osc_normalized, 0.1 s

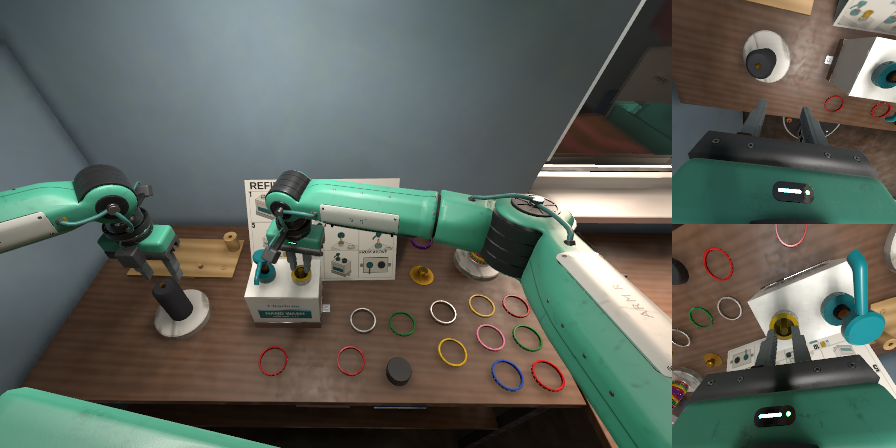R 524 174 199, 1 0 -100, 1 100 0, 22. L 416 430 250, 0 0 -100, 15 -99 0, 51. Base. Camera 135 19 749, 69 13 -71, 18 -98 0

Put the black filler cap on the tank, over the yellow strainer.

[-0.019, -0.038, 0.081, 0.000, 0.000, 0.011, -0.13, 0.000, 0.000, 0.000, 0.000, 0.000, 0.000, 0.08, 0.000, 0.000, 0.000]
